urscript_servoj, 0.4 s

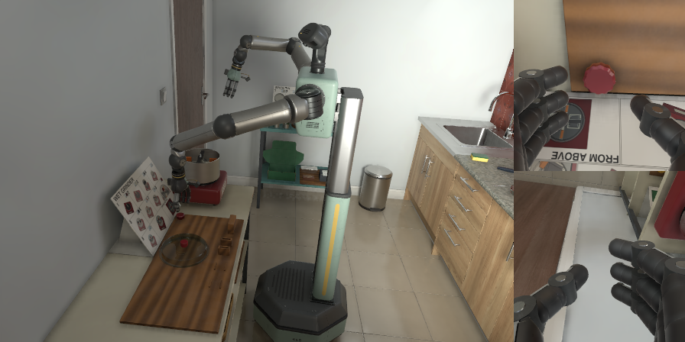R joints 140 62 -130 103 -76 17 22, 554 -394 466, 27 9 -96, -28 96 1, 19, tips 0 -19 145, 23 17 147, 0 18 147, -23 17 146. L joints 79 31 -111 60 -59 8 32, 617 284 95, 0 -7 -100, 0 100 -7, 55, tips 0 37 145, 23 -36 146, 0 -35 146, -23 -36 147. Torso joints 875. Base. Camera 55 1762 1016, 13 -90 -43, -99 -16 5
servoj([2.4518, 1.0832, -2.2617, 1.7974, -1.3186, 0.3007, 0.3861]) # right
rq_move(216) # right
set_thumb([0.000, -0.019, 0.145]) # right
set_index([0.023, 0.017, 0.147]) # right
set_middle([0.000, 0.018, 0.147]) # right
set_ring([-0.023, 0.017, 0.146]) # right
servoj([1.3706, 0.5437, -1.9371, 1.0425, -1.0362, 0.1336, 0.5525]) # left
rq_move(144) # left
set_thumb([0.000, 0.037, 0.145]) # left
set_index([0.023, -0.036, 0.146]) # left
set_middle([0.000, -0.035, 0.146]) # left
set_ring([-0.023, -0.036, 0.147]) # left
set_torso([0.875])
set_base([0.000, 0.000, 0.0000])

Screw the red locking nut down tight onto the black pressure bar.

servoj([2.4506, 1.0820, -2.2619, 1.7947, -1.3180, 0.3014, 0.3847]) # right
servoj([1.3409, 0.5091, -1.9468, 0.9735, -1.0122, 0.1504, 0.5234]) # left
rq_move(142) # left
set_thumb([0.000, 0.038, 0.145]) # left
set_middle([0.000, -0.036, 0.146]) # left
set_base([0.000, 0.000, 0.0002])
